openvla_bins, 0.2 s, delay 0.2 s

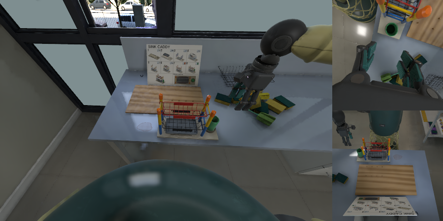R 312 -42 475, 0 65 76, 5 -76 65, 66. Camera 577, 0 -65 -76

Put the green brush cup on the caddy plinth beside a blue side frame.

done
